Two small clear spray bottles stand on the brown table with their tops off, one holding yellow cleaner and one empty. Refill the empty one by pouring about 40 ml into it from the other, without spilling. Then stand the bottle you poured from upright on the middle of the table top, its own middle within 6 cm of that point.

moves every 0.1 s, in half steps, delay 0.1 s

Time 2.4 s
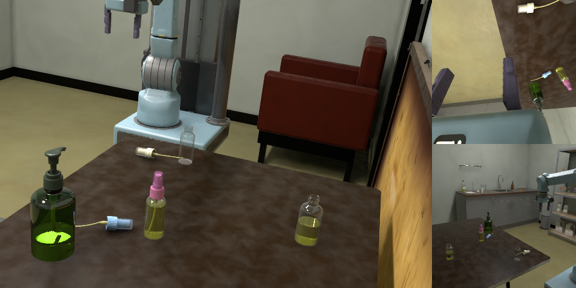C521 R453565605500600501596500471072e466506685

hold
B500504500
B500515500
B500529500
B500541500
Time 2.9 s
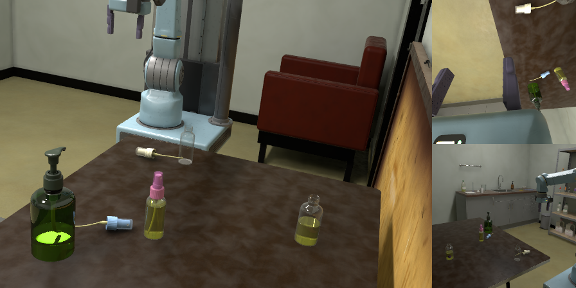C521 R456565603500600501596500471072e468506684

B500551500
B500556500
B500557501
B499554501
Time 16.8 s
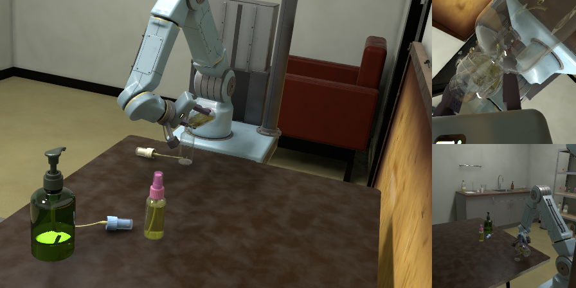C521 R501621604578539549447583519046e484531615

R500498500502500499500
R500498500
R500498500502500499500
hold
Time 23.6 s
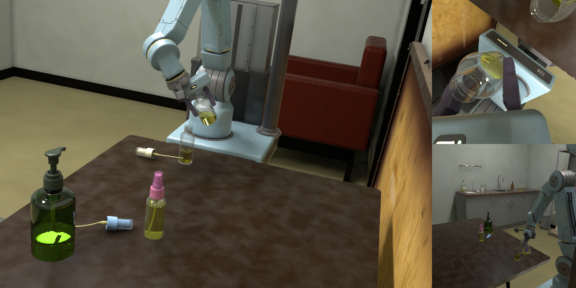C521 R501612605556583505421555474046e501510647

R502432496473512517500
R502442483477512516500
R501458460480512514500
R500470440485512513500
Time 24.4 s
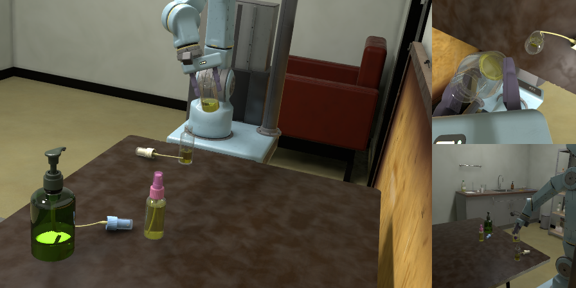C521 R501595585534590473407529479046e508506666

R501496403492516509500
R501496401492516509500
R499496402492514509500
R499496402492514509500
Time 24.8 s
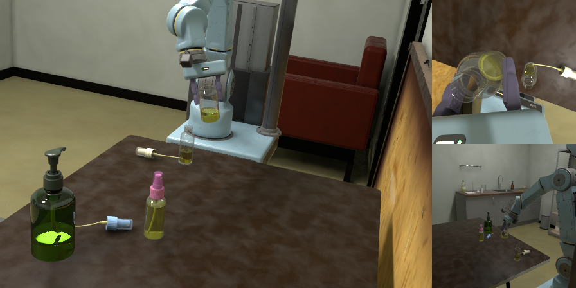C521 R501594564524590464403522489046e507508653

R501498403492514509500
R502498402492514509500
R501498401492514509500
R501496401492516509500
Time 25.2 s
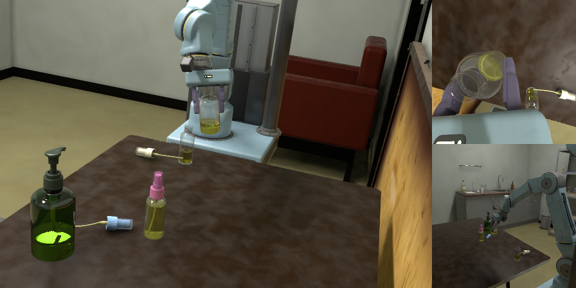C521 R501593542514589457401514498046e508512639

R501498403492514509500
R501498403492514509500
R499500399492516509500
R502500399492514509500e541552424
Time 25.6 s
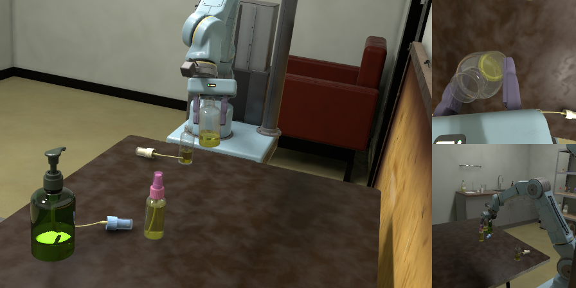C521 R501592520503587451401508509046e513520624

R501502403493514511500e554562424
R502506408493514511500e557572424
R501520411494512508500e545578426
R500530419495510507500e531580430
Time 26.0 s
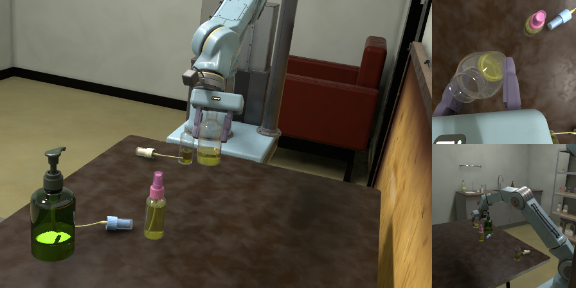C521 R502593499491584447402502520046e524533607

R500544428497508505500e516580435
R500558435497506503500
R497566440498506501500
R497570446500504500500
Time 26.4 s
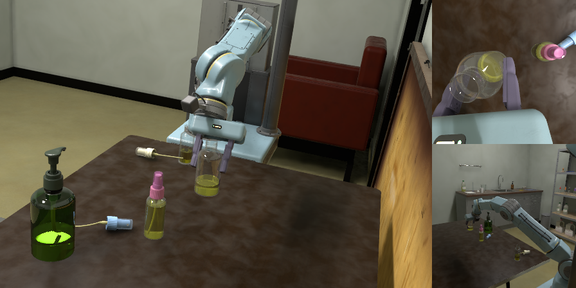C521 R502603484486583446403500525046e527550593

R497566453500504500500
R498562460
R499556470500502500500
R499550480
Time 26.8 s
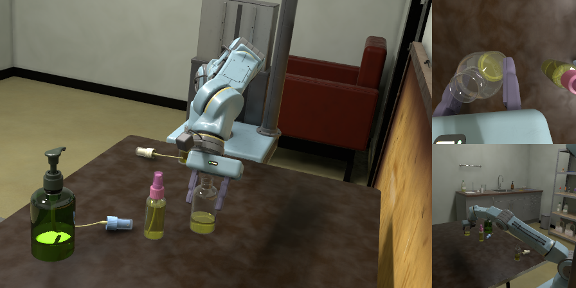C521 R502618474484583447404500528046e524568583

R498544491
R500540497
R500532500
R502526499
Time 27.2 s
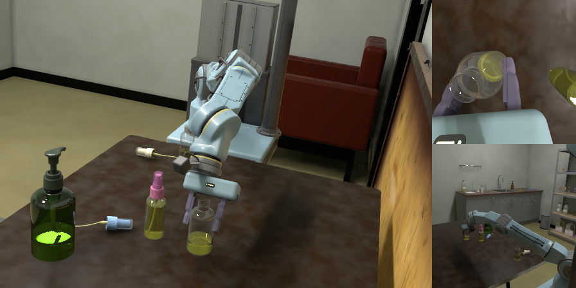C521 R502627472484583447404500529046e524575580

R500518500
R500512500e510508500
hold
hold
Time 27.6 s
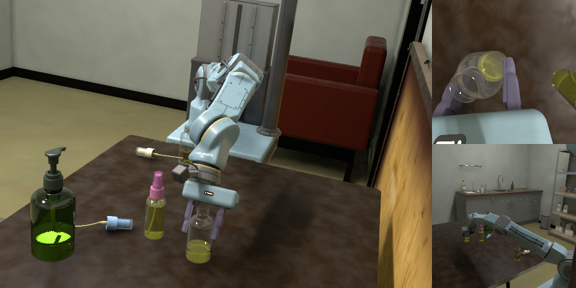C521 R502631472484583447404500529046e525577579

hold
hold
hold
R500502500
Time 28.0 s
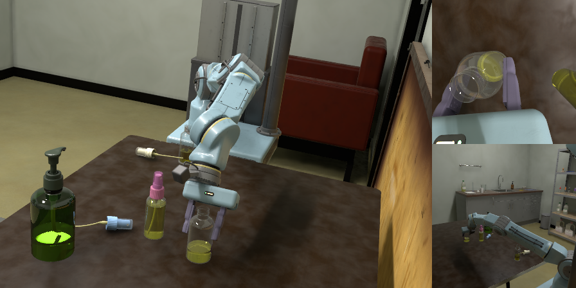C521 R502631472484583447404500529046e525577579

R500504500
R500506500
R500504500
R500504500
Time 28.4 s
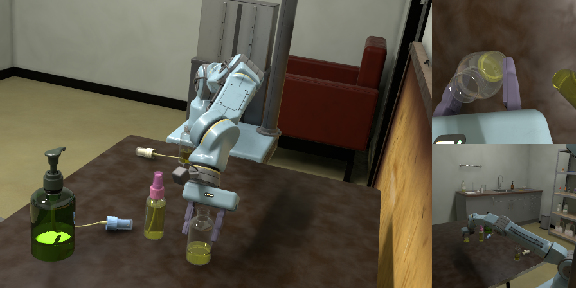C521 R502632472484583447404500529046e525577579

R500504500
hold
R500502500
R500504500
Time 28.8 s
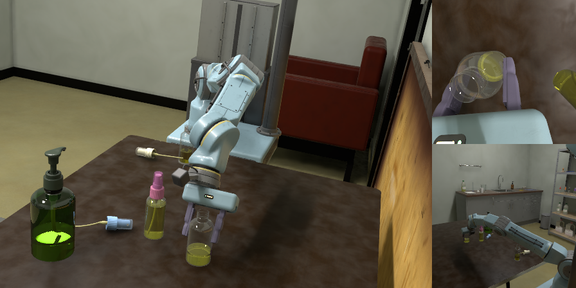C521 R502632472484583447404500529046e525578579

hold
R500500500
hold
hold
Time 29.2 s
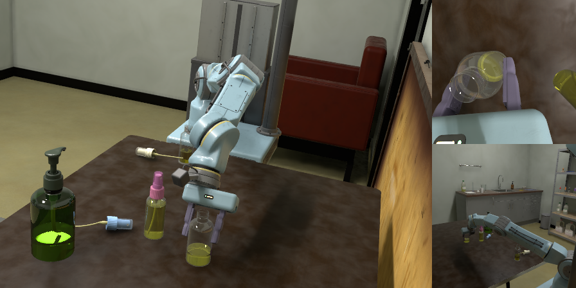C521 R502632472484583447404500529046e525578579

hold
hold
hold
R498500501500500500526
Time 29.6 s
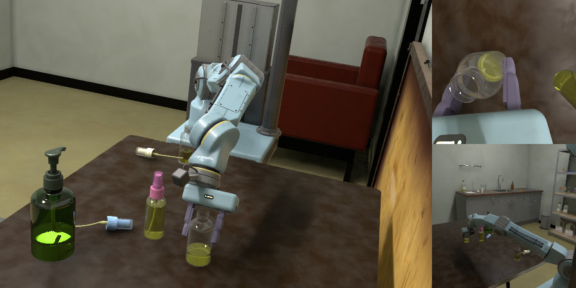C521 R502632472484583447404500528046e525578579

hold
R500500500
hold
hold
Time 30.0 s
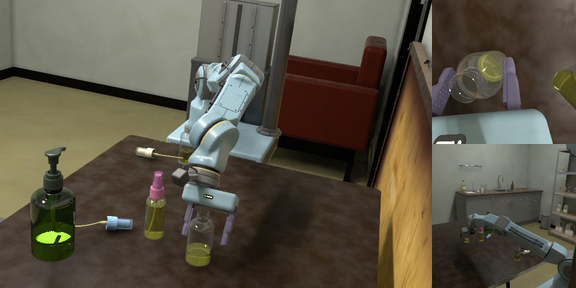C521 R502632472484583447404500528072e525578579

hold
R498500501
R495496504
R496488508
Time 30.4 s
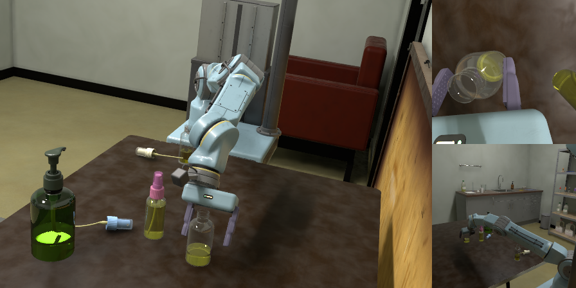C521 R501632472484583447404500528072e525578579

R498476517
R504462523e525462518
R506446526
R509430529
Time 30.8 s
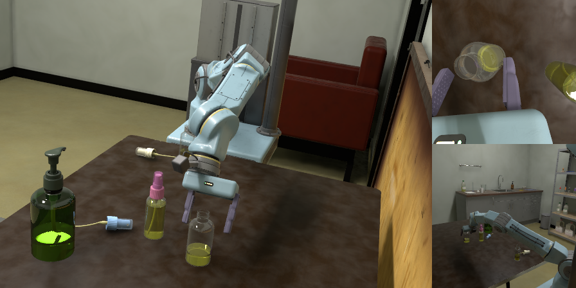C521 R501626476484583446404500528072e528571582

R507414530
R509406526
R505406519
R503410513
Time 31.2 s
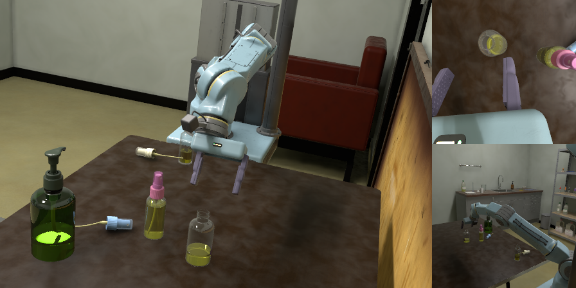C521 R503607482484583446404500528072e531559588

R502422509
R501442504
R498470501
hold
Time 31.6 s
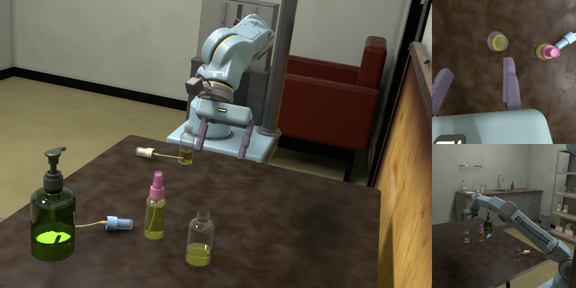C521 R503592484484583446404500529072e530554591

hold
hold
hold
hold
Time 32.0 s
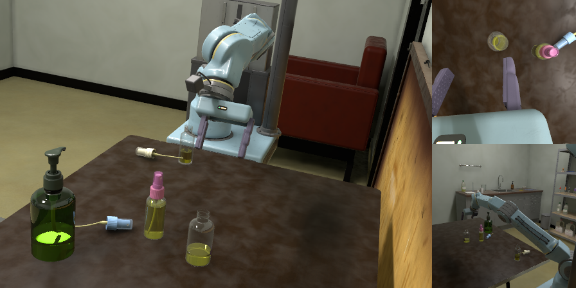C521 R503591484484583447404500529072e529554591

hold
hold
hold
hold
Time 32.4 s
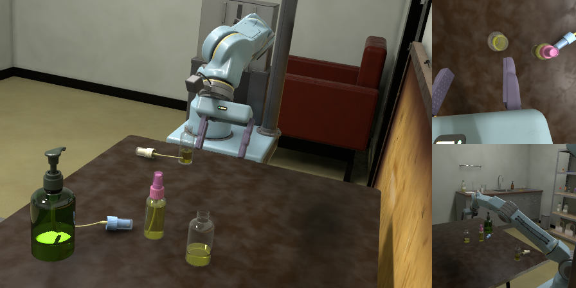C521 R503591484484583447404500529072e530554591

hold
hold
hold
hold
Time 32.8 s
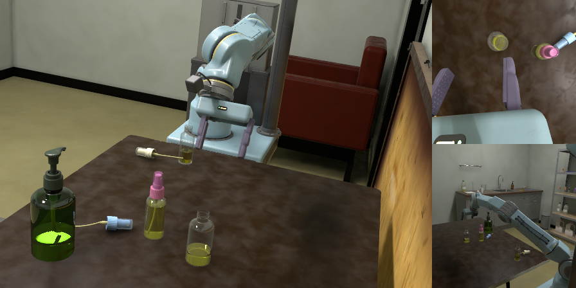C521 R503591484484583447404500529072e530554591

hold
hold
hold
hold
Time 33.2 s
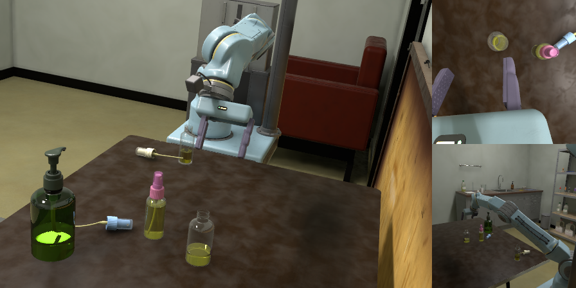C521 R503591484484583447404500529072e530554591

done
